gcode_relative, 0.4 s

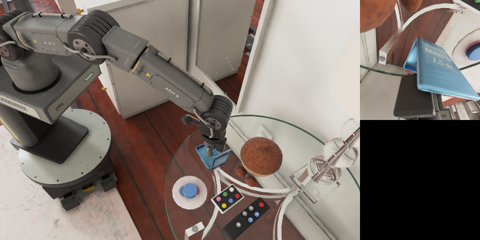R 701 13 28, 0 0 -100, 3 -100 0, 40. Base. Camera 790 -421 741, -25 57 -78, 91 41 1

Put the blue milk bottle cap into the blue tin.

G91 G1 X-22.4 Y-59.6 Z34.1 A-0.1 B-0.4 C-1.8 S40.0
